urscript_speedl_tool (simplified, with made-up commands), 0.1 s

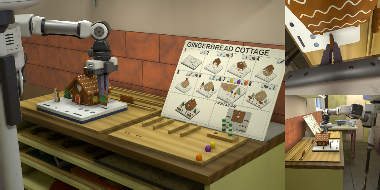R -153 413 1613, 0 100 0, 69 0 72, 7. Base. Camera 1360, -1 26 97, 100 2 0

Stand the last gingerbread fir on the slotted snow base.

speedl(in_tool([-0.009, 0.005, 0.031, 0.00, 0.00, 0.00]), a=5)
rq_move(255)
set_base([0.000, 0.000, 0.00])
